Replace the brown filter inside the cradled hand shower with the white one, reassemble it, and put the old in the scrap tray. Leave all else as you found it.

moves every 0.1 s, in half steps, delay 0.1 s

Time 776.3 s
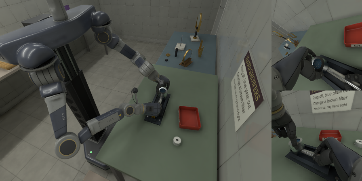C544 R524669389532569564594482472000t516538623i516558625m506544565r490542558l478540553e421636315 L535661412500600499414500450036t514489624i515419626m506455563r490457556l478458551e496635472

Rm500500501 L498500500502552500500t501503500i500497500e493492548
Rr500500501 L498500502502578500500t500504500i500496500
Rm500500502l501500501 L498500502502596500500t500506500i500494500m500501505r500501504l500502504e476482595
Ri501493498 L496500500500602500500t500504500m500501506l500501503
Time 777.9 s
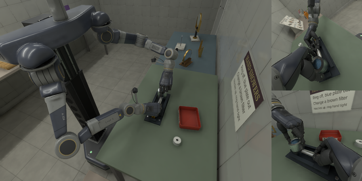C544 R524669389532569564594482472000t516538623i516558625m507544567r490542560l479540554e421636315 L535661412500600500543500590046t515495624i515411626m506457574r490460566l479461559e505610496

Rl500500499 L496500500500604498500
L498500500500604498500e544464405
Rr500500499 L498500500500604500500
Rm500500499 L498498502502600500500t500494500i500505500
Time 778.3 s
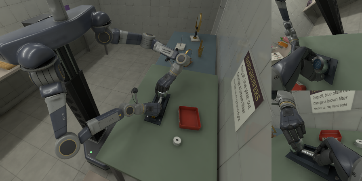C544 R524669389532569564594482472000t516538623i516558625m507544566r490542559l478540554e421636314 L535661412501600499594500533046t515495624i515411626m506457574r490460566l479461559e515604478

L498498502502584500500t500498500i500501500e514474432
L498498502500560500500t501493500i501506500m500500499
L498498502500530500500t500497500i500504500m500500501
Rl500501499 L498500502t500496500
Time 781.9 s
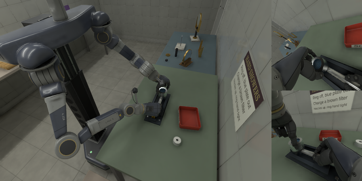C544 R524669389532569564594482472000t517538623i516558625m507544565r490543558l478541552e421636315 L535661412500600499411500454039t514490624i515418626m506455563r490457556l478458551e494637471

L498500502500592500500t500506500i500493500m500501504r500501504l500501503
L496500502500602500500t500504500i500495500m500502507e472480595
L496500500500604500500t501501500m500502507r500502507l501502506
L498498500500604500500m500500506l500501503e490454582
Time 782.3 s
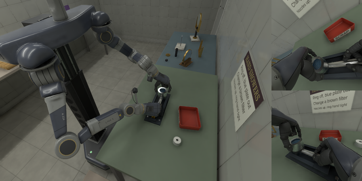C544 R524669389532569564594482472000t517539623i516558625m507544565r490543558l478541552e421636314 L535661412500600500402500517047t514496624i515412626m506456566r490458559l478459553e489635489

L498498500500604500500m500500505r500499503l500500503
L498500500500602500500r500500502l500500502
L498500500498598500500m500500502r500500502
L500498500498594502500r500501502
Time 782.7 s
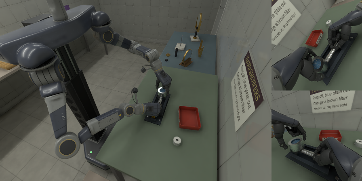C544 R524669389532569564594482472000t517539623i516558625m507544565r490543558l478541552e421636314 L535661412500600501442499581046t515495624i515411626m506457573r490458564l478460557e489624504

L500496500498594502500l501500501
L498496500498596500500
L498498500500600500500
L498498498500604500500l500501501
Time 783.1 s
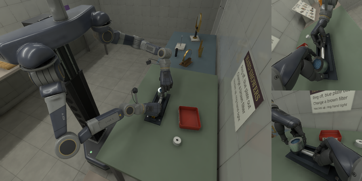C544 R524669389532569564594482472000t517538623i516558625m507544565r490543558l478541552e421636314 L535661412500600500510500600046t515495624i515411626m506457574r490459566l479460559e498616502

L498498498498604500500e562464424
L496498500500604500500
L496498502500604498500
L498498500500604498500e544460409
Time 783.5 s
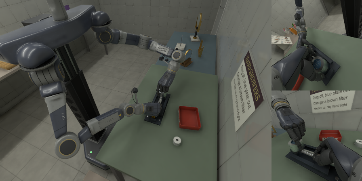C544 R524669389532569564594482472000t517538623i516558625m507544565r490543558l478541552e421636315 L535661412500600500577500564046t515495624i515411626m506457574r490459566l479461560e511609486

L498500500500604498500
L498498500500596500500t500493500i500506500e524466419
L498500502502578500500t500498500i500501500e518460438
L498500502502554500500t500492500i500508500m500500499r500500499l500500499
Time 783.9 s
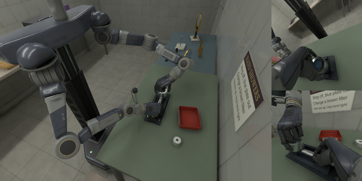C544 R524669389532569564594482472000t517538623i516558625m507544565r490543558l478541552e421636315 L534661412500600499600500492044t515494624i515413626m506457574r490459566l479461560e518602468

L498498502500526500500t500496500i500504500m500500501r500500501l501500500
L498498502500494500500t500501500e500496500
L498500502500464500500t499498500i500502500r500500501e498504518
L498500500500438498500t500489499i501511499m500500498r500500498l500499498
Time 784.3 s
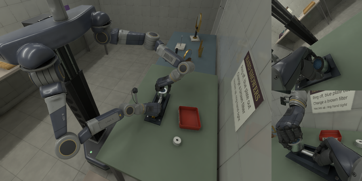C544 R524669389532569564594482472000t517538623i516558625m507544565r490543558l478541552e421636315 L534661412500600500596500471038t515490625i515418626m506457575r490460566l479461560e519598463

L498500500500414498500t501480498i502519497m500500497r500500497l500500497e486524566
L498498500498400500500t502479497i502521496m500500497
L498498500498396500500t503477497i502523496m500500497r500500497l501500497
L498498500498396500500m500500497r500500497
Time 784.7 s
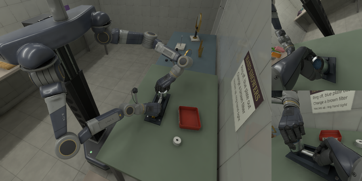C544 R524669389532569564594482472000t517538623i516558625m507544565r490543558l478541552e421636314 L534661412501600500595499530035t514489624i516420625m506457572r490460564l479461557e516602477

L498498500498396500500m500500497l501499498
L500498500500396500500m500500497r500500497l500500498e444528581
L500498500500396500500
L498500500498398500500i501521496m500500497r499500497l500500498e448514563
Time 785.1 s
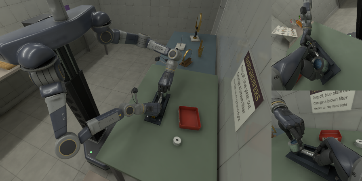C544 R524669389532569564594482472000t517538623i516558625m507544565r490543558l478541552e421636314 L535661412501600500546499589035t514489624i516420625m506457568r491460561l479460554e505610496

L498500500498404500500e449524545
L498498500498406500500t502479497i501520497m500500497r500499498l500499498e446552519
L498500500500408500500
L498500500500408502500t502480497i502519497m500499498r500499499l500499499e470550487
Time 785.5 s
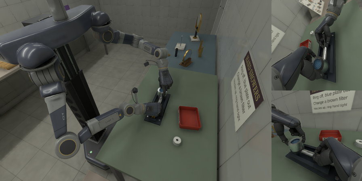C544 R524669389532569564594482472000t517538623i516558625m507544565r490543558l478541552e421636314 L535661412501600500474500597035t515489624i514420625m506457565r490460558l479460552e493617506

L498498500500404500500t502481497r499499499
L498498500500398500500i502518497m500499499l500499499
L498500498500396500500t502482498m500499499r500499499
L500498500500396500500t502483498i502517498r500498499e520542413
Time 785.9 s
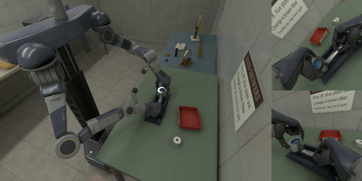C544 R524669389532569564594482472000t517538623i516558625m507544565r490543558l478541552e421636314 L535661412500600500417500555035t514488624i514420625m506456563r490458557l478459551e488629500

L498498500502396500500
L498498500502396500500i502516498e535516397
L496498500502410500500
L496498500502430500500e524498429
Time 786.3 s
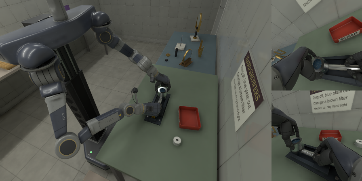C544 R524669389532569564594482472000t517538623i516558625m507544565r490543558l478541552e421636314 L535660412500600498402500481036t514489624i515420626m506455563r490457556l478458550e493636480

L496494498502460500500e539472467
L498492500502486500500t502482498i501518497e552448503
L498494504502496502500e538458511
hold
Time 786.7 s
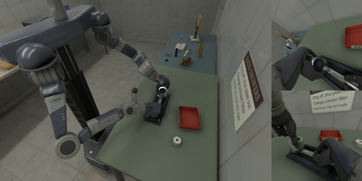C544 R524669389532569564594482472000t517538623i516558625m507544565r490543558l478541552e421636315 L535659412501600499414501450036t515489624i515420625m506455563r490457556l478458550e500631473

hold
Li502517498
Lt500483498i502516498
L496498502
Ri500495498 L496496504
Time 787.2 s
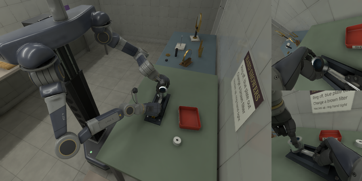C544 R524669389532569564594482472000t517538623i516558625m507544565r490543558l478541552e421636314 L535659412500600500414500449036t516489624i514420625m506455563r490457556l478458550e502629473

R498500502t500501500i500498500 L498490504i502516498e510486506
R498496502t500499500i500501500 L498486502e522470507
R498492502t500498500i500502500 L498476500e536448509
R498488502t500496500i500504500 L498466500e544434509
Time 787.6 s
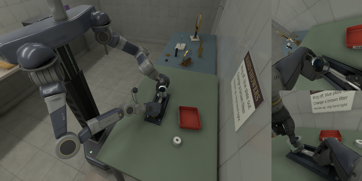C544 R524669389532570564594482472000t517538623i516558626m507544565r490543558l478541552e421636314 L535657413500600500414500449036t515489624i515420625m506455563r490457556l478458550e504626474

R498480500t500492500i500507500m500500502r500499502l500499501 L498456502e544424507
R496474500t499484501i499515500m500498504r500498504l501498503 L498452502500502500500e538424507
R496466500t499477501i499521500m500497504r500500504l500499502 L496456508500512500500e524432517
R498464502t499480501i499519500m500500506r500500504l500500502 L496464516500524500500e509450536
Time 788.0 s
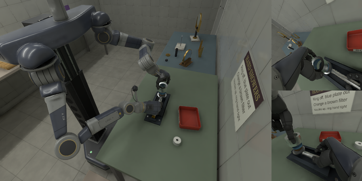C544 R524665389532570564594483472011t516530624i516566625m507544567r490541560l478540554e422634313 L535649413501600500414500450036t515489624i515420625m506455563r490457556l478458550e513610476

R498466502t499487500m500501505l500500502 L497476530500542500500e488470568
R498470502m500502504r500500502 L495490540500560502500e468476599
R498476500i500501500r500500502 L493500550500574500500e443476625
R498486502l500500502 L493504556500582500500e415478640
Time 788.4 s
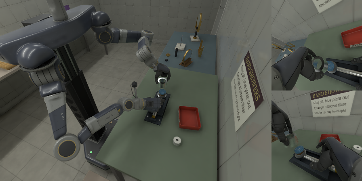C544 R524658389532570564594483472039t515510624i515585625m507543573r490541563l478540556e424631310 L534644419500600500402500478036t515489624i515420625m506455563r490457556l478458550e511602491

R502490510500506504500r500499501 L491506558500586500500e393476635
R504490520502516506500r500499501 L491508558500588500500e387466615
R509490532504526510500l501500501e521542553 L493508552498580500500e400460586
R511490538504532514500l501500501 L497506546498570500500
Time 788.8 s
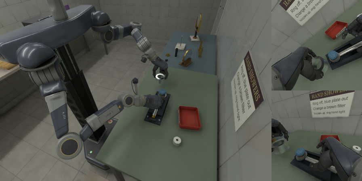C544 R525656391534570563593485467041t515509624i515585625m507544574r490541565l478540558e426633313 L533646431500600501409499541036t515489624i515420625m506455563r490457556l478458550e490596519

R513490544504534514500 L497508542498564500500
R517490550506534512500 L497518542498562500500
R515490550506530512500e566504562 L497530538500558498500
R511492540504520508500e551494541 L497550526500544498500
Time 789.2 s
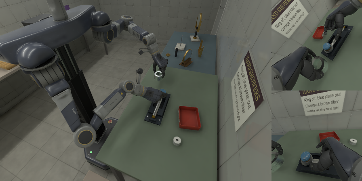C544 R528653401541571557583496445041t515509624i515585625m507544574r490540566l479539559e436640329 L532648441499600500440500580036t515489624i515420625m506455563r490457556l478458550e476588528

R507494526e531494523 L496566514500528500500
R500498510500502500500e512496510 L496572504500514500500
L496568500
L498550498
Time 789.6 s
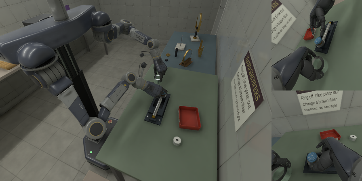C544 R530653407543572554578500437041t515509624i515585625m507544574r490540566l479539559e443639335 L532662445500600500460500591036t515489624i515420625m506455563r490457556l478458550e474597528

L498532500
R498498500 L498516500
L498506500
L496502498
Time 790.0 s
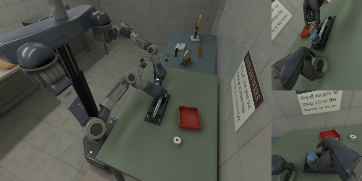C544 R530653407543572554578500437041t515509624i515585625m507544574r490540566l479539559e443639335 L532670445500600500460500592036t515489624i515420625m506455563r490457556l478458550e473602526

L496500498
hold
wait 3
R498500498
R498500496
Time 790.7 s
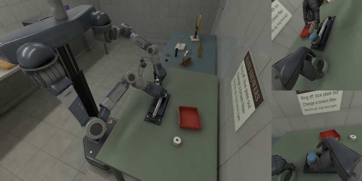C544 R530653407543572554578500437041t515509624i515585625m507544574r490540566l479540559e443639335 L532671445500600500460500592036t515489624i515420625m506455563r490457556l478458550e473602526

hold
hold
Lt500484498
R500504502 Lt500492500i501507500
R502512506 Lt500501500i500499500
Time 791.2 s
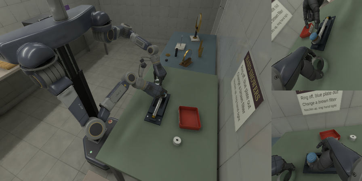C544 R530653406543572554578500437041t515509624i515585625m507544574r490540566l479539559e443639335 L532671445500600500460500592036t515489624i515420625m506455563r490457556l478458550e473602526

R506520510 L498500498500498500500t500502500i500498500
R510526514500502498500 L498498500t500503500i500497500
R510528514 L498488500t500503500i500497500
R508526514t500504500i500496500 L498476500t500507500i500492500m500501503r500502502l500501502
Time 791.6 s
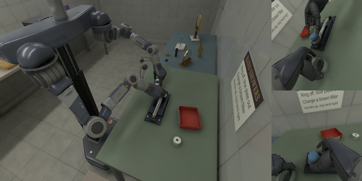C544 R533658409544572554577500436041t515509624i515585625m507544574r490540566l479540559e443640337 L532671445500600500459500591040t515491624i515417626m506455563r490457556l478458550e473602526

R504518508t500505500i500495500 L498462498t500507500i500492500m500502507r500501504l500502505e504476506
R502510504 L496452498i500494500m500502507r500502507l500501504e506470506
Rt500504500i500495500 L496458498m500501507l501501506
Rt500503500i500495500 L498470498m500500505r500500504
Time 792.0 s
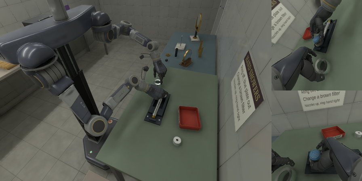C544 R534662411544572554577500436034t515513624i515580626m507544574r490540566l479540559e444641339 L532662445500600500459500591050t515498624i515409626m506457569r490459561l478460555e474598528

R496498500t500503500i500495500 L498484498r500500502l501501504
Rt500504500i500495500 L498494500m500499502r500500502
Rt500504500i500495500
Rt500501500i500498500 Lr500501501
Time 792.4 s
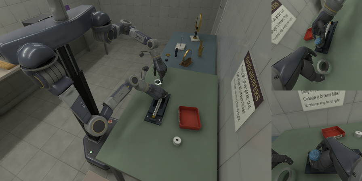C544 R534662411544572554577500436028t515516624i515575626m507544574r490540566l479540559e444641339 L532659445500600500459500591051t514499624i515409626m506457574r490459565l479461559e474596528

Rt501506499i501494499m500500499r500500499 Lr500501501
Rt501512498i501488497m500500497r500500497l500500497
R498498498t501515498i501486497
R498494498t501514498m500500497r500500497
R498488498t501515497i502485497m500500497r500500497l501501498e508490494
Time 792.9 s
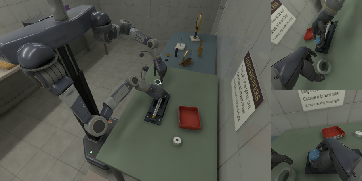C544 R534662411544572554577500436026t515517624i515573625m507544571r490540563l479540557e444641339 L532660445500600500459500591051t514499624i515409626m506456574r490460566l479461560e474596528

R498480500m500500497l501501498
R496472500m500500497r500500497l501501498
R488468498500498500500m500500497l500500498 L498494498
R478470499m500500497r500501497l500500498 L498490498
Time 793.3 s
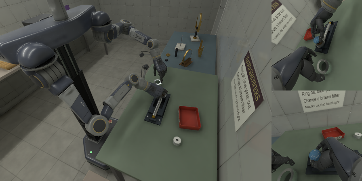C544 R534658411545572554577500436026t515518624i515573625m507544568r490540560l479541554e446639338 L532660445500600500459500591051t514499624i515409626m506456574r490460566l479461560e474596528

R454480497502496500500 L498484498500498500500
R428494496500494500500m500500497l500501498e456522485 L498478496498490502500t500496500i500503500
R406510494500492500500m500501498r499501498e432530484 L498476488494474508500t500488500i500511500
R398524497500492500500e410536486 L500480482490458516500t501496500i501503500
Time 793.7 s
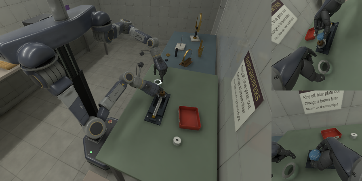C544 R525654411543572555579500439026t515518624i515573625m507544564r490541557l479541552e440641336 L532657445499600499456501590050t514498624i515409626m506456574r490460566l479461560e474594528

R412540498500492500500e408530492 L499486476483440522500t500499500i500500499
R434552500500494500500e426518488 L499490470477426523500t500496500i500503500
R462560501500496500500e454506485 L499492470472420521500t500496500
R482562500e476500489 L497494470470420519500i500505500e474572493
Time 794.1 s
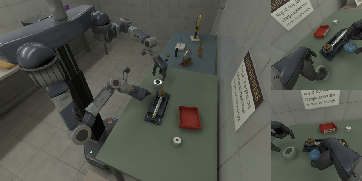C544 R506662410540572557582500443026t515518624i515573625m507545563r490542556l478542551e422648333 L532653439488598484423501563042t515492624i515414625m506456574r490460566l479461560e474593528

R492552500 L495496468466418513500t500498500i500503500
R496536498 L495494466464416507500t501492499i501508499m500500498r500499498l500499498
R498520498 L495494466464420501500t501500500i500502500m500501500r500499500l500499500
R498510498 L495500462468426497500t500501500i500498500m500500501r500500501
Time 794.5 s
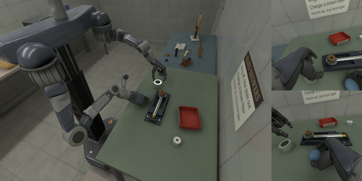C544 R504673410539572558583500444026t515518624i515573625m507545563r490542556l478542551e418648332 L532652432497589454400500507033t515487624i515421625m506456574r490460565l479461559e465616524

L495506456476440495500m500500501l500500501e464610405
L497510454484458494500e492568426
L497512460492478496500e511532456
L497510472e518512480
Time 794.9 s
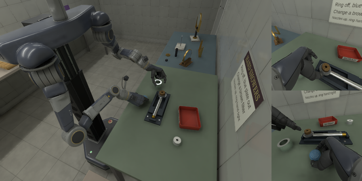C544 R504675410539572557583500444026t515518624i515573625m507545563r490542556l478542551e418648332 L532653422523578442407500463034t515487624i515420625m506456574r490460566l479460559e457639505

L498506486e514502492
hold
hold
Rt500512498i501488498r500501500
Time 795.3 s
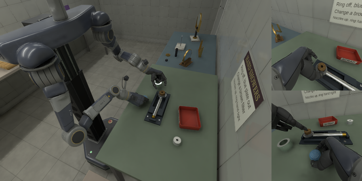C544 R504675410539572557583500444026t515518624i515573625m507545563r490542556l478542551e418648332 L532654418526578442409500460034t515488624i515420625m506456574r490460566l479460560e459641503

Rt500504500i500495500
Rt500499500i500501500r500499500
Rt500498500i500502500r500499500
R498490500t500497500i500503500
